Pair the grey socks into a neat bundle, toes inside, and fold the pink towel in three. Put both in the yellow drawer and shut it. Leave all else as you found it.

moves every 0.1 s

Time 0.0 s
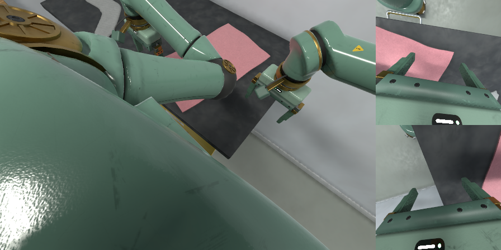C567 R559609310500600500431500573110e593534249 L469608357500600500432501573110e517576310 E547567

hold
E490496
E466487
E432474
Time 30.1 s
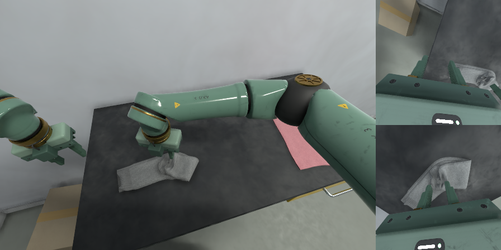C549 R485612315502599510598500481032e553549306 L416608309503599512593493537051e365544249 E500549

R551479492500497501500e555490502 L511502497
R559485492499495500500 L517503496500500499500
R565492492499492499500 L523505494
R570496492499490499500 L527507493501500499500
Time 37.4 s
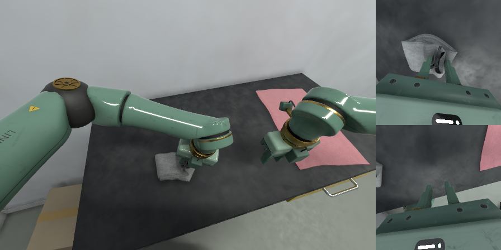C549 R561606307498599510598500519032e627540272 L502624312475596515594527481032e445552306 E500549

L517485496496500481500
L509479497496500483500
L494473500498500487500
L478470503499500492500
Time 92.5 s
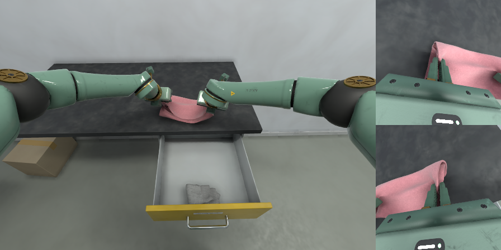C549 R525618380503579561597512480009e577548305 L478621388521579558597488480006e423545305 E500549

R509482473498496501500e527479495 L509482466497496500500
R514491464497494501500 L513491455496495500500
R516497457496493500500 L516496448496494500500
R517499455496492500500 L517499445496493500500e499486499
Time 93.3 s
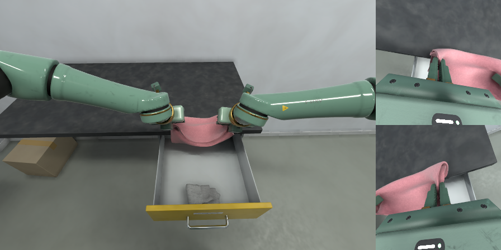C549 R536611349492583555599512496008e605540294 L488614351513583554599488496006e420533304 E500549

R511514458495494501500e520503485 L511514452495496499500
R506526464495496502500e514512489 L507526462495497499500
R503536472495498502500 L503537471495499498500
R501544483495498501500 L501544483495500498500
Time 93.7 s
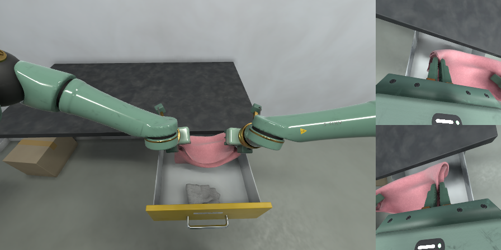C549 R540621333487587548599514501008e610544290 L492623332512587548599486502006e423538306 E500549

R501547492496499501500 L499548492496501499500
R500549499497499501500e491527502 L500549500497501500500e507534499
R500547504497499500500 L499547505497500500500e509531498
R500544508 L499544510
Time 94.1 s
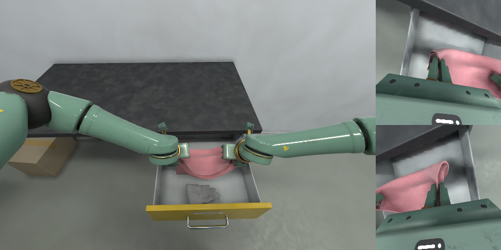C549 R540641332486589543599515502008e607555290 L492643331512589544599485502006e425552305 E500549

R500541511 L498541513
R500538512 L499537513
R500533512 L499533512
R500529509e487518501 L499529510
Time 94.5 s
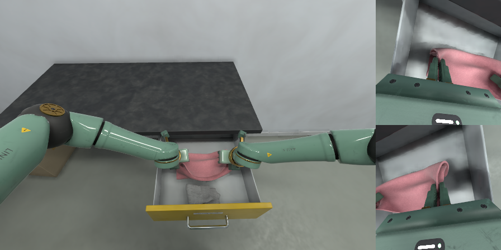C549 R540658337486590542599515501008e601566291 L492659336513590543599485502006e429565303 E500549

R500527506e488516500 L499527507
R500525505e488516499 L500525506
R500522504e489515498 L499523505
R499514502 L500514503
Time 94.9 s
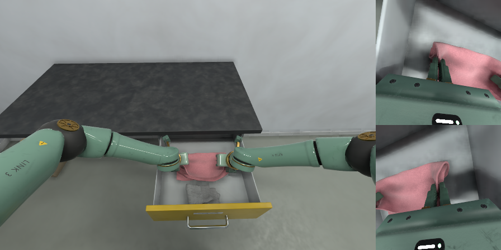C549 R540669339486590542599515501008e596573291 L492671338513589543599485502006e432573300 E500549

hold
hold
R500499500
R501499500500500500536 L499499500500500500539
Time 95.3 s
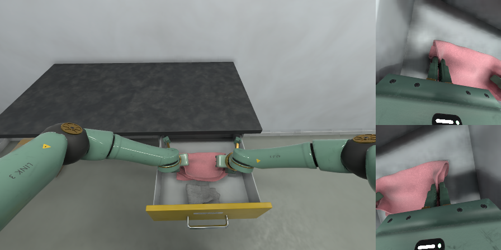C549 R540670340486589542599515501008e595574290 L492672339513589543599485502006e433574299 E500549

R502498500 L497498500
R504496500 L496497499
R506492498 L494492497
R508486495 L493486494e490487505
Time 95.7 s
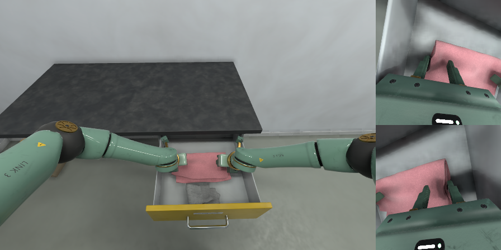C549 R542668339486589542599515501044e597572290 L490670338513589543599485502045e431573300 E500549

R508478490499499500500 L493478489499500501500
R506471484498499499500 L495470484498500501500
R503462479495500497500e516470502 L499461478495500502500
R501455475492500496500e511463506 L501455474492501504500
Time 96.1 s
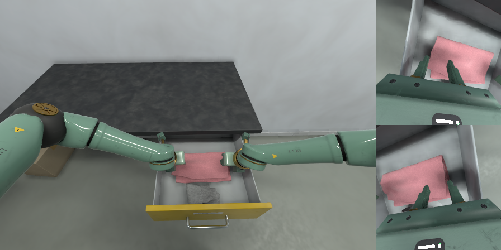C549 R544654332488592538599513502044e605564289 L489656331511591539599487502045e425563303 E500549

R500451472488499494500e506457509 L500452471488501506500
R501451470485499492500 L497450470485501507500
R502456469484499492500 L489453471485501507500
R502463469484499493500 L479457474487501506500e483461498
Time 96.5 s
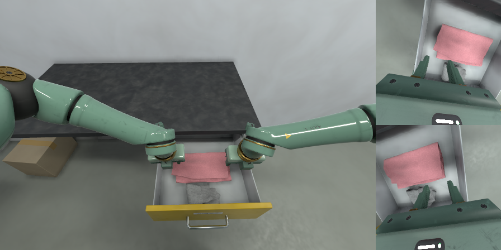C549 R544635319496598520600503502044e607547292 L485636319503598522600497502045e423545305 E500549

R504472470486499495500 L465464478491500504500e470465492
R504479471489499497500 L455468481495500502500e459468485
R505485472490500499500 L447473483497500501500
R505487472491500500500 L444474485
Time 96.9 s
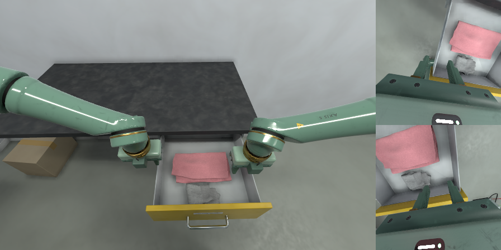C549 R546628309500600506600500502044e609540291 L469625313500599516600500502045e407532299 E500549

R506489473491500500500 L442476485e441486461
R506489473492500499500 L442476485e440496452
R506489473492500499500 L442476485e439504442
R505489474492500500500 L446477486e447508439
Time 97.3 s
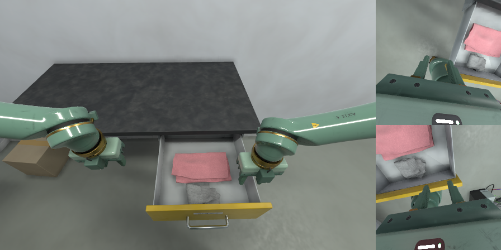C549 R549623296500600493600500503044e613537288 L442613306500599515600499502045e382529280 E500549

R504494483 L466486491e471507461
R502498494498500500500 L487495497
R501500500
hold
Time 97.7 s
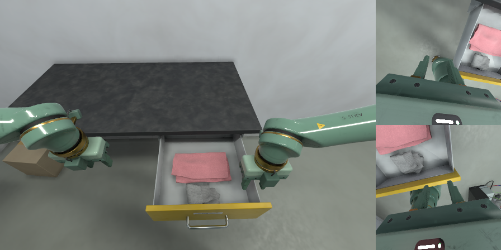C549 R550622294500600490600500503044e614537286 L436611305500599515600500502045e374531269 E500549

hold
hold
hold
R499500500
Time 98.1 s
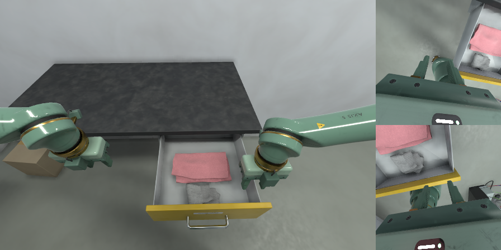C549 R550622294500600490600500503044e614537287 L436611305500599515600500502045e374531270 E500549

hold
hold
hold
R492511478497501500460
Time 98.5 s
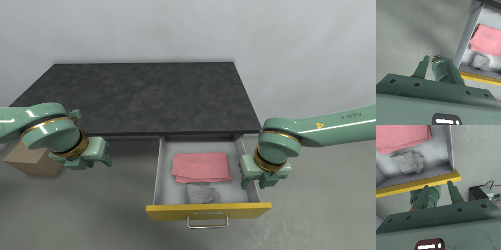C549 R549622293500600490600500502044e614537287 L436611305500599515600500502045e374531270 E500549

R483523458494501500460
R478530454492500500460
R478532463492500500488e475530516
R482534475494500500500
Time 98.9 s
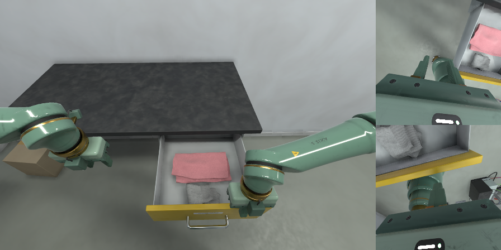C549 R541633278500598480600500502000e606548293 L436611305500599515600500502045e374531270 E500549

R486533488496500500500
R492528502499500500500
R496522514502500500500
R499513525506500501500
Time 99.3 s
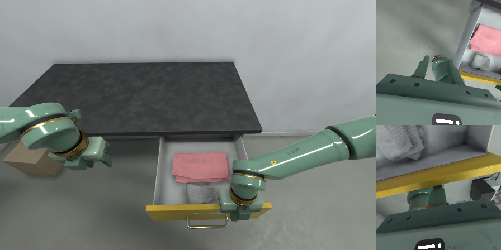C549 R537646278501598479600499502000e600557295 L436611305500599515600500502045e374531270 E500549

R500506532510500501500
R500503541513500500500
R500502545514500500500e497493504
R500502548516500500500e496493504
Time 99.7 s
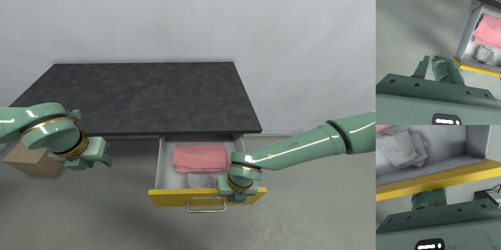C549 R537647292500600494600500502000e599555296 L436611305500599515600500502045e374531270 E500549

R500501549517500500500e496495504
R500500549517500500500e496497503
R500500550517500500500e496498503
R500499548516500501500e495499502
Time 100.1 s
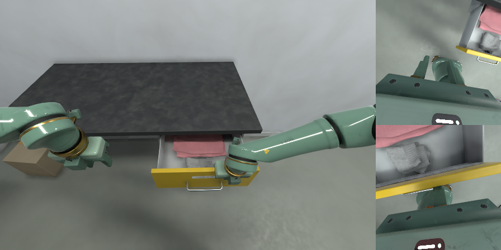C549 R537647315500598520600500502000e597554297 L436611305500599515600500502045e374531270 E500549

R500499545515500501500
R500499542514500500500
R499499539512500500500
R499499536511500500500
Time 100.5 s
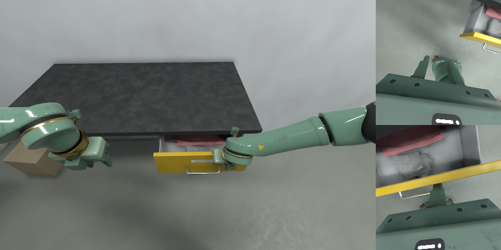C549 R536647332500593538600500502000e595555298 L436611305500599515600500502045e374531270 E500549

R499499533510500501500
R500499530509500500500
R500499528508500500500e493502503
R500499525507500500500
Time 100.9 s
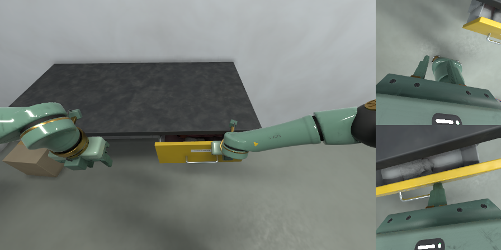C549 R536647344499587549600500502000e592557299 L436611305500599515600500502045e374531270 E500549

R500499523507500500500
R500500520506500500500
R500500517504500500500
R500499514503500500500
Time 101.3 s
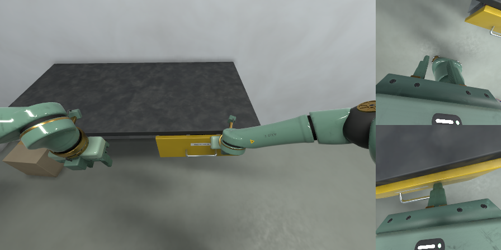C549 R536647352499584555600500502000e590559299 L436611305500599515600500502045e374531270 E500549

R500499512
R500499510
R500500508501500500500
R500500506
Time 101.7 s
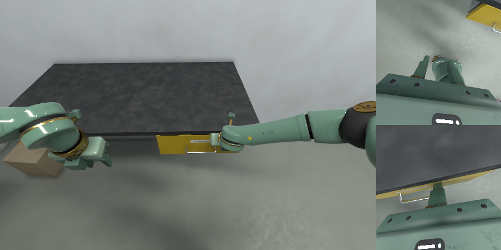C549 R536647356499583556600500502000e589559300 L436611305500599515600500502045e374531270 E500549

R500500505
R500500505
R500500505
R500500505
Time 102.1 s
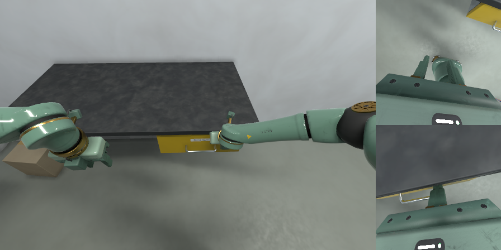C549 R536647358499583556600500502000e588560300 L436611305500599515600500502045e374531270 E500549

R500499505
hold
hold
R504493488496500500540e507489500
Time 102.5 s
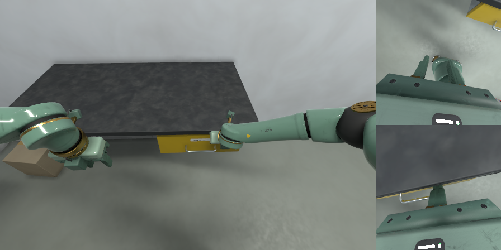C549 R536647358499583555600500502000e588559300 L436611305500599515600500502045e374531270 E500549

R509486472492500500540e517480498
R518481460488500500540e528474493
R526476459487500500531e533471489
R534472460485500500500 L500499499
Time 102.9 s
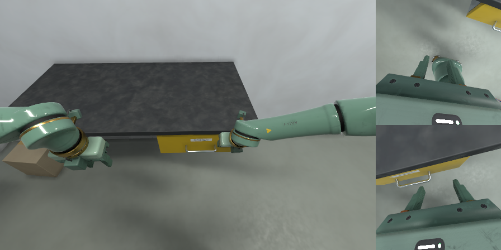C549 R543639344499590544600500502070e598549297 L436611305500599515600500502045e374531270 E500549

R539469461485501500500
R542467461484501500500
R539469463485500500500
R524480475490500500500
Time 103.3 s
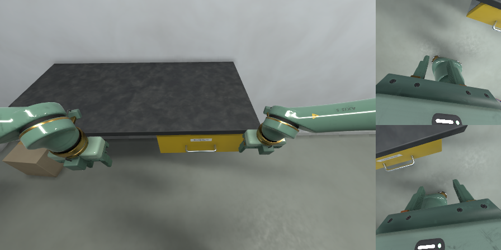C549 R560625328499597523600501502070e615537286 L436611305500599515600500502045e374531269 E500549

R509493489
R501500497498500499500
hold
hold
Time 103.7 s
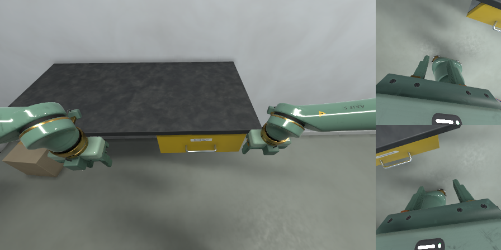C549 R561625326499598521600500502070e617536284 L436611305500599515600500502045e374531269 E500549

hold
hold
hold
hold
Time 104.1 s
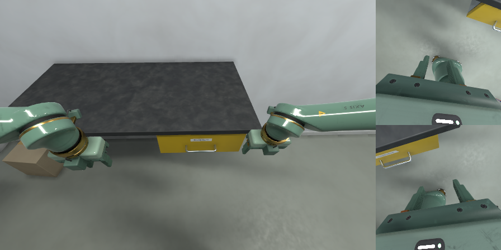C549 R561625326499598521600500502070e616536284 L436611305500599515600500502045e374531269 E500549

hold
hold
hold
hold
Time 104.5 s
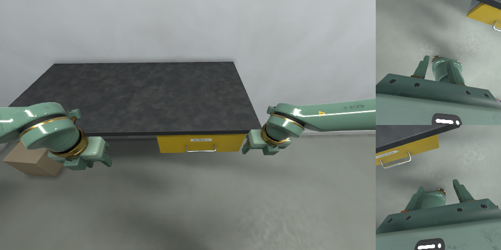C549 R561625326499598521600500502070e616536284 L436611305500599515600500502045e374531269 E500549

done
